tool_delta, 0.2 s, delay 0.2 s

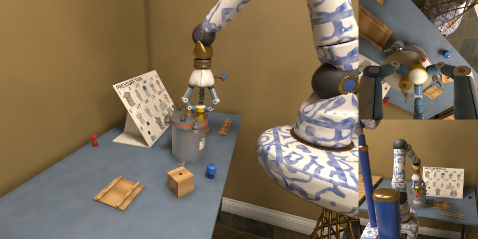R 77 251 707, 0 100 1, -16 1 -99, 36, tips 0 -27 132, 22 13 134, -21 13 133. Base. Camera 453, 0 38 93, 100 0 0

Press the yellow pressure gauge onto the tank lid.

R508516462500500500513t500494501i506503500m494503501 B500500500
